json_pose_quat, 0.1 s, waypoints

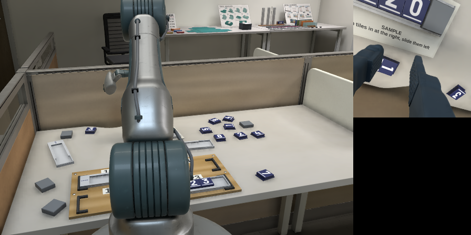R 698 -193 66, 6 12 -99, 1 99 12, 44. Base. Camera -401 147 532, 84 -38 -38, -41 -91 0
{"arm": {"position": [0.698, -0.193, 0.066], "rotation": [0.030, 0.006, 0.998, 0.061], "gripper": 0.044}, "base": [0.000, 0.000, 0.000]}

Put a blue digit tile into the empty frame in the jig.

{"arm": {"position": [0.748, -0.213, 0.044], "rotation": [0.048, 0.110, 0.991, 0.053]}}
